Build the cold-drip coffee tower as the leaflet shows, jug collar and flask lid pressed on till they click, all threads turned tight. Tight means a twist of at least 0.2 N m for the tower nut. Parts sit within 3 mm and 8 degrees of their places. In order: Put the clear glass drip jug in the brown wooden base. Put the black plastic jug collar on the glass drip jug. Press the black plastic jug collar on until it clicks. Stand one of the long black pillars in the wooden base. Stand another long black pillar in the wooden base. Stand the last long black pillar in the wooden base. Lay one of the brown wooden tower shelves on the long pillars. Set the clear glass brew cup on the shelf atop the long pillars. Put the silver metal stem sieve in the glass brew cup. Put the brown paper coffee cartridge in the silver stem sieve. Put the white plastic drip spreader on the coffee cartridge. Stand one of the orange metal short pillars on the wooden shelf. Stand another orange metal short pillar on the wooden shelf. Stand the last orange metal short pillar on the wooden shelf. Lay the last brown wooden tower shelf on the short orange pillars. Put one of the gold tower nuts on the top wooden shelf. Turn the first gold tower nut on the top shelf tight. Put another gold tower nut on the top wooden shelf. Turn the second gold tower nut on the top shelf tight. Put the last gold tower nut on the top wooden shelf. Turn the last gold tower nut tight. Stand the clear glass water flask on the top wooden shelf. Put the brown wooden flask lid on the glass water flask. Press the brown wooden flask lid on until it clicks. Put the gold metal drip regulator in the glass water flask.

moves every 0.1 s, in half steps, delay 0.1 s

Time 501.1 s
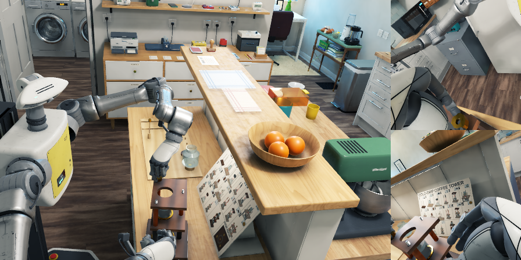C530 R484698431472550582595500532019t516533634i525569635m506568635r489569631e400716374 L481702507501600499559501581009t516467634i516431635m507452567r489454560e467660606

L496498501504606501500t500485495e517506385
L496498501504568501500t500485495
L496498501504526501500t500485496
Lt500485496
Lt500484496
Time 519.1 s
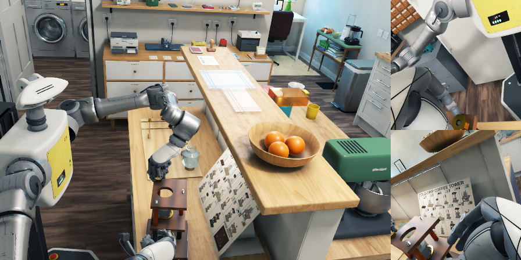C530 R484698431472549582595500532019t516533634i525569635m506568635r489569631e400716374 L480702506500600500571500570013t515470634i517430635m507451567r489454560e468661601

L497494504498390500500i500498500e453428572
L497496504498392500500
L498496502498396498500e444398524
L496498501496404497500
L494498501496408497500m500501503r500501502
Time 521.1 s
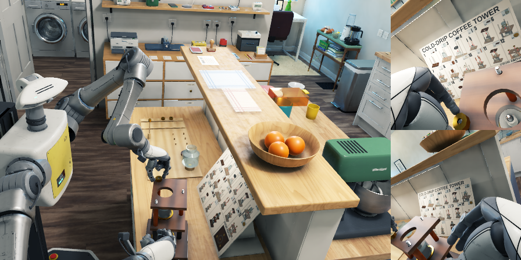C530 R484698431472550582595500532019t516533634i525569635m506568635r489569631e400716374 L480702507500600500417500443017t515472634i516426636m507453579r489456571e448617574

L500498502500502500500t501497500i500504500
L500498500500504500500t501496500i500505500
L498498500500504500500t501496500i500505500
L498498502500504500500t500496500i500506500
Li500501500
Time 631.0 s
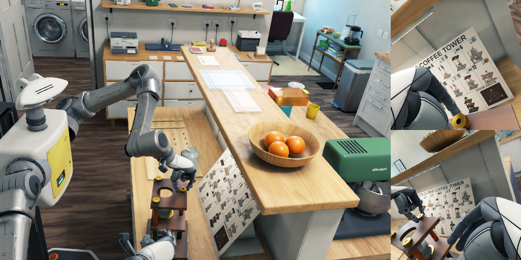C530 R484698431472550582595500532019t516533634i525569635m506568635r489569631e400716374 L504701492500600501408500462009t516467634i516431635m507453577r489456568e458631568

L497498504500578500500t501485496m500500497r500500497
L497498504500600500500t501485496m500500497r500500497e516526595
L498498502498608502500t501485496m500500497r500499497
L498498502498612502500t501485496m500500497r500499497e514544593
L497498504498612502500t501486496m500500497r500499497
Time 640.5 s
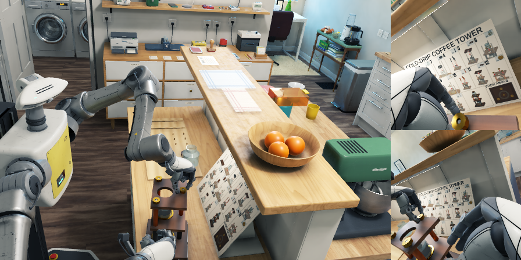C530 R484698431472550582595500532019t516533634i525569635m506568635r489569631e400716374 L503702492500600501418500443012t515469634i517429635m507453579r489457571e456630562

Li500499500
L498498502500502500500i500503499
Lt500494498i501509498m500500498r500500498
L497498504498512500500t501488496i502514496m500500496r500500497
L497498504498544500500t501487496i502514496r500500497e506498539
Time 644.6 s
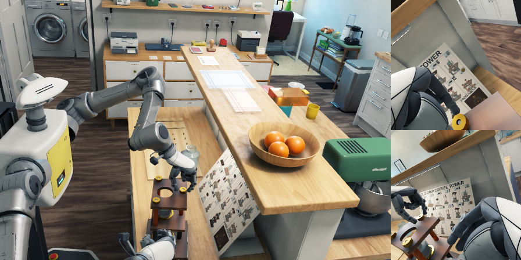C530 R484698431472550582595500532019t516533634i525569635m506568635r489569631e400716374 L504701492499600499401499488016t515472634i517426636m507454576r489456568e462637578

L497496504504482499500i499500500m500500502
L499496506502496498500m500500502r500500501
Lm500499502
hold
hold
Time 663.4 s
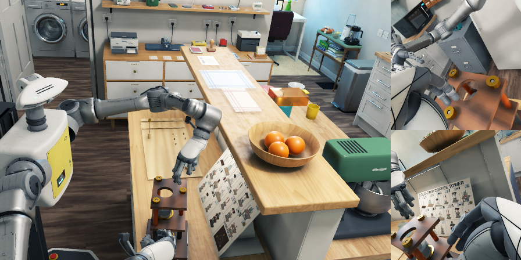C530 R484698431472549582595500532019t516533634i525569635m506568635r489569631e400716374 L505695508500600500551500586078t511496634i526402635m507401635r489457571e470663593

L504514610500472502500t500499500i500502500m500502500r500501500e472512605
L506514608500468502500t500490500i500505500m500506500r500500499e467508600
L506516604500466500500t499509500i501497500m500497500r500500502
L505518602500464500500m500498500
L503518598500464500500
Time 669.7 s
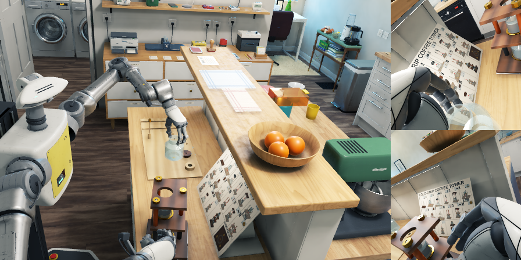C530 R484698431472550582595500532019t516533634i525569635m506568635r489569631e400716374 L490705580500600500424500565049t513483634i526419635m507418635r489454560e414660666

L465440414500488500500t502477496
L467440412500486502500t502477496
L471440413500486500500t502477496
L473440411500486500500t502477496
L475442411498488500500t502477496e563456431
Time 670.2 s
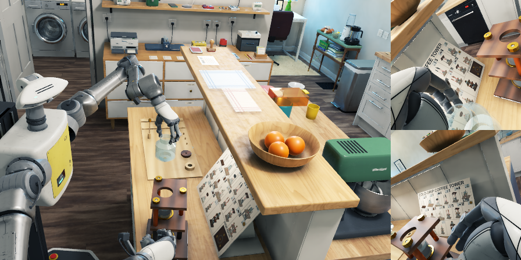C530 R484698431472550582595500532019t516533634i525569635m506568635r489569631e400716374 L482689557500600500417500555049t513483634i526419635m507418635r489453560e428653656

L477442410498488500500t502477496e558450426
L481442410500486500500t502477496
L486442409500486500500t502477496
L489442409500488500500t502477496
L490444407498490500500t502477496
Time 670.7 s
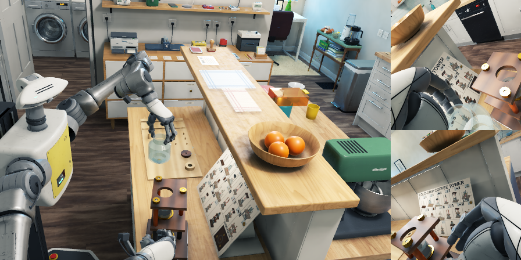C530 R484698431472550582595500532019t516533634i525569635m506568635r489569631e400716374 L478675532500600500410500544049t513483634i526419635m507418635r489453560e443640635

L494446408498490498500t502477496
L500448407500490498500t502477496
L507452404500492498500t502477496e519458392
L514458405498492500500t502477496
L523472413498492498500t502477496
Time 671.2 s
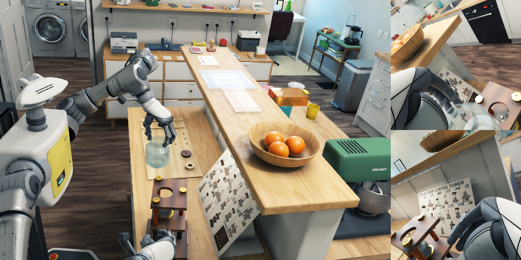C530 R484698431472550582595500532019t516533634i525569635m506568635r489569631e400716374 L479662507500600501407499536049t513483634i526419635m507418635r489453560e451627608

L531488426498494498500t502477496
L532510448498496498500t502477496
L529532472498496498500t502477496
L517554493t502477496
L508568501t502477496
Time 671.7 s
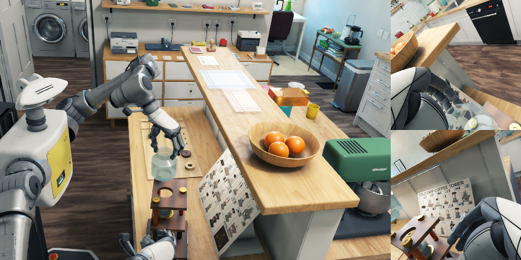C530 R484698431472550582595500532019t516533634i525569635m506568635r489569631e400716374 L487664491500600501405500531049t513483634i526419635m507418635r489453560e455627589

L499562504t502477496
L497548504t502477496e512520502
L498524502t502477496
L496506501t502477496
Lt502477496
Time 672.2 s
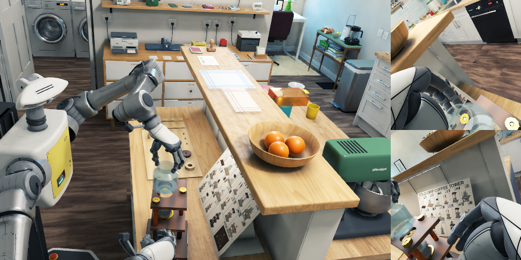C530 R484698431472550582595500532019t516533634i525569635m506568635r489569631e400716374 L487677491500600500405500531049t513483634i526419635m507418635r489453560e459632590

Lt502477496
Lt502477496
Lt502477496
L497496504t501477496
L497496506t501477496
Lt501477496
Lt501477496
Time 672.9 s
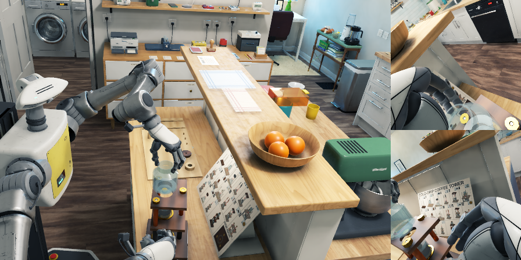C530 R484698431472550582595500532019t516533634i525569635m506568635r489569631e400716374 L487676491500600500405500531049t513483634i526419635m507418635r489453560e459633590

Lt501477496
Lt501477496
L500500502t501477496
L500506502t501477496
L500510502t501477496
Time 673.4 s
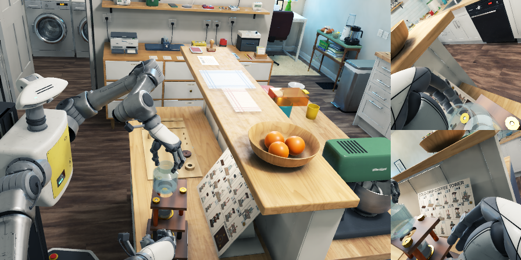C530 R484698431472550582595500532019t516533634i525569635m506568635r489569631e400716374 L488677491500600500405500531049t513483634i526419635m507418635r489453560e459633590

L500510502t501477496
L498510502t501477496
L496512501t501477496
L496508501t501477496
L498502502t501477496
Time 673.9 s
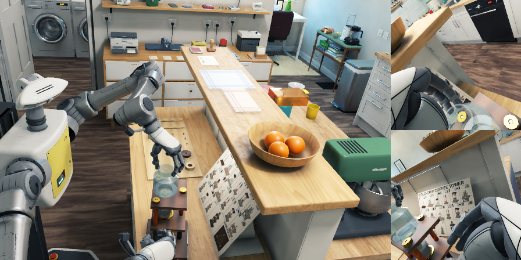C530 R484698431472550582595500532019t516533634i525569635m506568635r489569631e400716374 L488681491500600500405500531049t513483634i526419635m507418635r489453560e460635590

Lt501477496
L497498504t501477496
Lt501477496
L497502504t501477496
L498512502t501477496
L498516502t501477496
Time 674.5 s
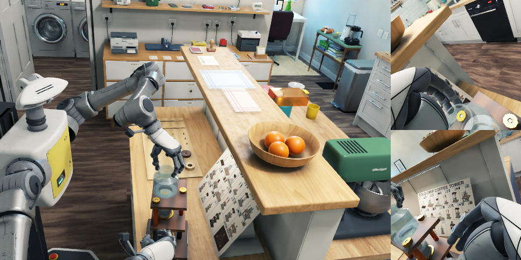C530 R484698431472550582595500532019t516533634i525569635m506568635r489569631e400716374 L488682491500600500405500531049t513483634i526419635m507418635r489453560e460635590

Lt501477496
L497500504t501477496
Lt501477496
Lt501478496
Lt501489499i499506500m500506499
Lt500499500i500501500m500501500
L497498504t500501500i500499500m500499500
L497498504
Lt500501500i500499500m500499500
L498496502i500499500m500499500
Lt499504500i500495500m500495500
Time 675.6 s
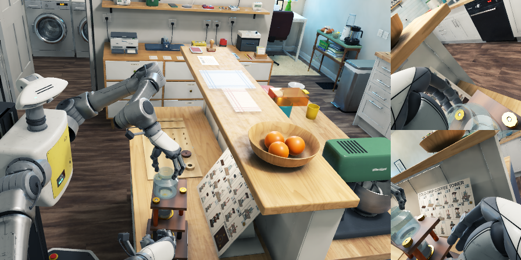C530 R484698431472550582595500532019t516533634i525569635m506568635r489569631e400716374 L488683491500600500405500531053t513485634i526417635m507416635r489453560e461636590

L498494502t499508500i499491500m500492500r500502505
L497484504t499509500i499489500m500490500
L497468504i499491500m500492500r500501506
L498464514i500495500r500501506
L501470531r500501505
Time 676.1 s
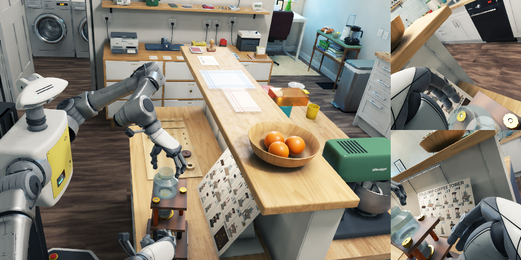C530 R484698431472550582595500532019t516533634i525569635m506568635r489569631e400716374 L488680491500600500405500531073t511494634i525406636m507406635r489455565e460635590

L505488557500502500500r500502504
L508508582500504500500r500501502e491512575
L509524599500504500500
L510534605500504500500
L510540605500504500500
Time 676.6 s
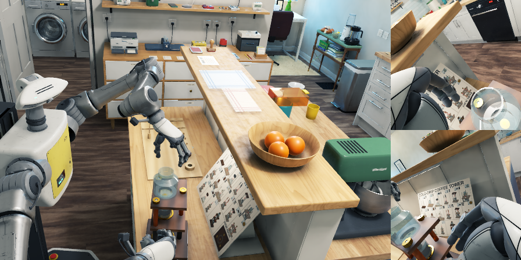C530 R484698431472550582595500532019t516533634i525569635m506568635r489569631e400716374 L490679507501600500406501534076t511495634i526404636m507404635r489457571e457636606

L511544603502504502500
L511546601502506502500
L511548601500506500500e462540589
L511548601500506500500
L509550600500506500500
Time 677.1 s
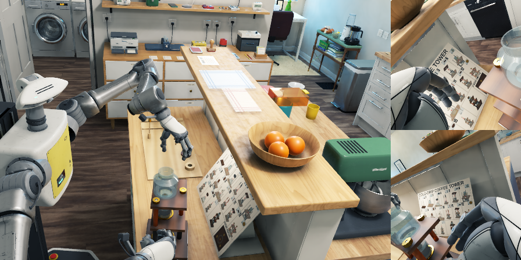C530 R484698431472549582595500532019t516533634i525569635m506568635r489569631e400716374 L493691534501600500407501538076t511495634i526404636m507404635r489457571e449647632

L509550599500506500500
L511552599500506500500
L509552599500508502500
L509554599500508502500e439526555
L510554597500506500500e438520551
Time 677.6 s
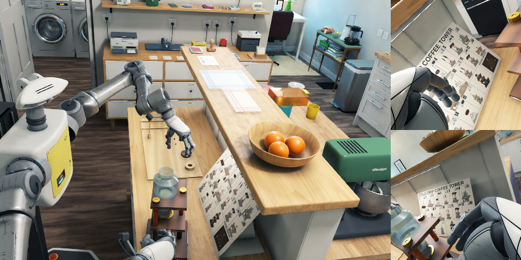C530 R484698431472550582595500532019t516533634i525569635m506568635r489569631e400716374 L496705560500600500410500544076t511495634i526404636m507404635r489457571e434658653

L512554597500506500500
L512554597500508500500
L510556597500508500500
L509556599500506500500
L510554597500506500500
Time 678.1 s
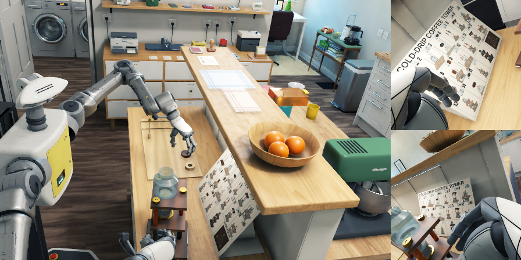C530 R484698431472550582595500532019t516533634i525569635m506568635r489569631e400716374 L499720585500600500413500550076t511495634i526404636m507404635r489457571e418663665

L510556595500506500500
L510556595500506498500
L510558595500504498500
L510558593502504500500
L510558595502504500500e493506503
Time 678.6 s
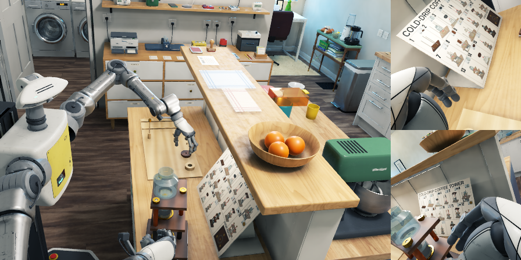C530 R484698431472550582595500532019t516533634i525569635m506568635r489569631e400716374 L502735610500600499416501555076t511495634i526404636m507404635r489457571e407666670

L510558593500504500500
L511558591500504500500
L507560586502504500500
L507550572
L505538549502502498500
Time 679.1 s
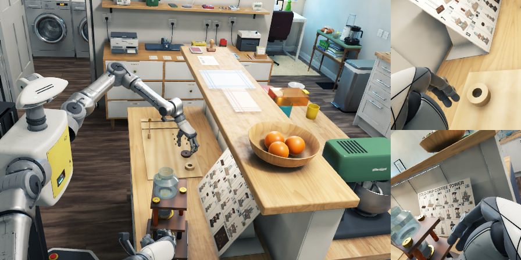C530 R484698431472550582595500532019t516533634i525569635m506568635r489569631e400716374 L505752634499600499419500558076t511495634i526404636m507404635r489457571e407669671

L502524527
hold
L497500504500500500500
hold
L498498500
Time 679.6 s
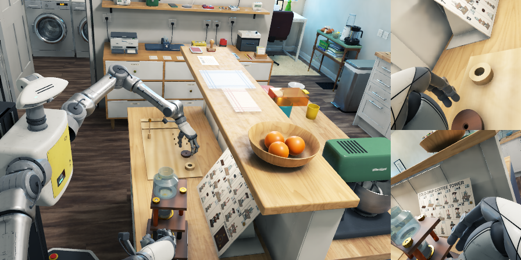C530 R484698431472550582595500532019t516533634i525569635m506568635r489569631e400716374 L506758641500600500419500559076t511495634i526404636m507404635r489457571e408672671

L498504500t501497500i500503500m500504500
L498516500t501495500i500504500m500505500
L498524500i500504500
L498524500i500501500m500501500
L498516500t500491500i500504500m500504500r500500499
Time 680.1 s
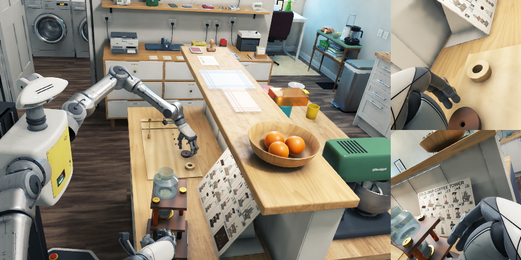C530 R484698431472550582595500532019t516533634i525569635m506568635r489569631e400716374 L506761641500600500419500559068t512491634i526407636m507408635r489457571e408674671

L498510500t500499500i500500499m500501500r500500501
Lt500491500i500505500m500505500r500500499
Lt500503500i500499500m500498500r500500501
Lm500498500
Li500498500
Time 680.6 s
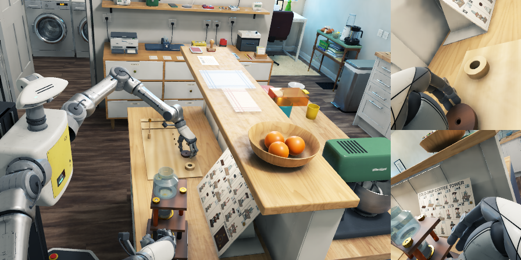C530 R484698431472550582595500532019t516533634i525569635m506568635r489569631e400716374 L506764641500600500419500559058t513485634i526410635m507411635r489457571e409675671

hold
hold
hold
L498498498
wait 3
L498500498t501496500i500503500m500503500
L500502498t501495500i500505500m500505500
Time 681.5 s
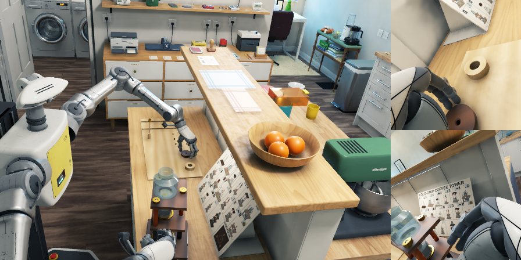C530 R484698431472550582595500532019t516533634i525569635m506568635r489569631e400716374 L506763641500600500419500559064t512489634i526409635m507409635r489457572e409675671

Lt501495500i500505500m500505500
Lt501496500i500505500m500505500
Lt501496500i500505500m500505500
Li500505500m500505500
Lt500501500i500501500m500501500
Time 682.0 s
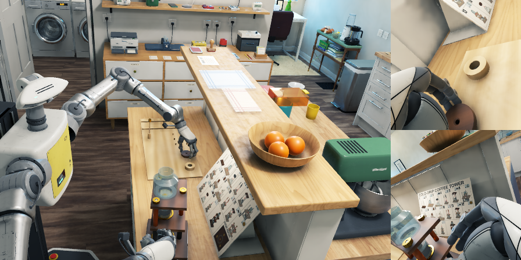C530 R484698431472550582595500532019t516533634i525569635m506568635r489569631e400716374 L506764641500600500419500559052t513484634i526415635m507415635r489457572e409675670

L498496500t500492499i499503499m500503499r500500499
L497478495t501483497i499506499m500506498r500500497
L496456487t502476496i499510499m500509498
L493434467500498500500t501478496i499510499m500509498r500500497
L490422444500496500500t501478496i499512498m500512497r500500497e492464497
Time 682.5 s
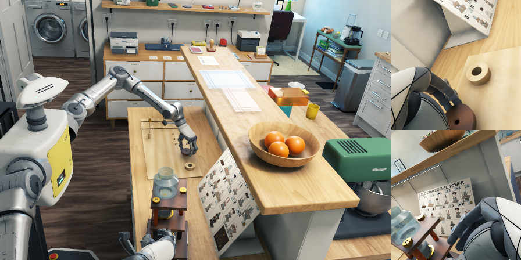C530 R484698431472550582595500532019t516533634i525569635m506568635r489569631e400716374 L506758639500600500419500559049t513481634i526417635m507417635r489457569e408673671

L489422427500496500500t501479496r500500497
L488424419500496500500t501479496r500500497
L489428415500496500500t501478496r500499497
L487430413500496500500t501478496r500499497
L487434413498496500500t501478496r500499497
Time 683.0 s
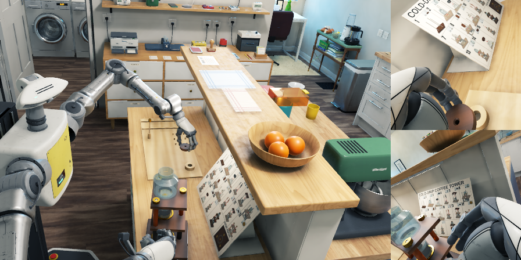C530 R484698431472550582595500532019t516533634i525569635m506568635r489569631e400716374 L504738619500600501417500556048t513482634i526417635m507417635r489456564e406665670

L485434411498496500500t501478496r500499497
L485438411500494502500t501478496
L488438409500494502500t501478496r500499499
L488438409498494500500t501478496r500498499e544484478
L486438409498494500500t501478496
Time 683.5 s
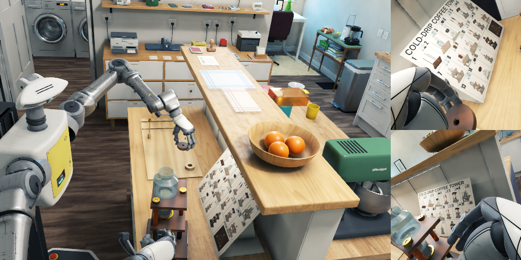C530 R484698431472550582595500532019t516533634i525569635m506568635r489569631e400716374 L501722595500600501414500551048t513482634i526417635m507417635r489454561e412663667

L484440408500494500500t501478496
L484442407500494500500t501478496
L486442405500494500500t501478496
L488442407500494500500t501478496e564474451
L486442407498494500500t501478496e563468443
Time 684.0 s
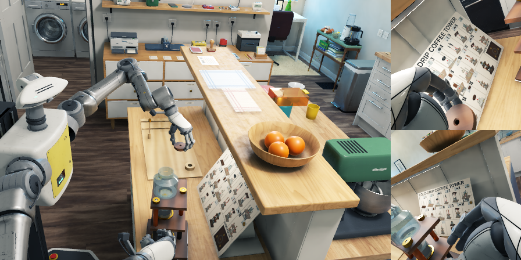C530 R484698431472550582595500532019t516533634i525569635m506568635r489569631e400716374 L497706570500600500411500546048t513482634i526417635m507417635r489453560e425658659

L484444407498492500500t501478496
L484446405500492500500t501478496
L486446405500494500500t501478496
L486448405500494500500t501478496
L484448405500494500500t501478496e549458414
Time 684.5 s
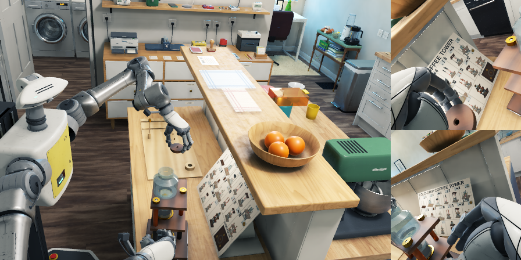C530 R484698431472550582595500532019t516533634i525569635m506568635r489569631e400716374 L494692545500600500408500540048t513482634i526417635m507417635r489453560e442649643

L484450405500494500500t501478496e544456410
L484450405498496498500t501478496e538460407
L484452403498496498500t501478496e533462404
L484454403500496498500t501478496
L483458400500496500500t501478496
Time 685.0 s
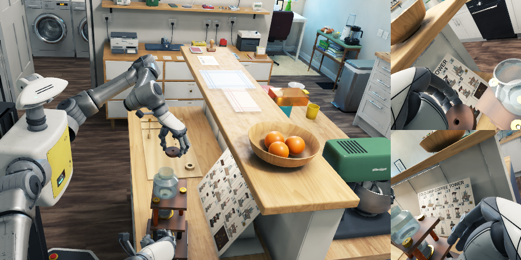C530 R484698431472550582595500532019t516533634i525569635m506568635r489569631e400716374 L491679518500600500406500535048t513482634i526417635m507417635r489453560e453638619

L483464400498496500500t501478496
L484476407t501478496
L486486419498498498500t501478496
L490504446t501478496
L494516471498498498500t501478496e505500464
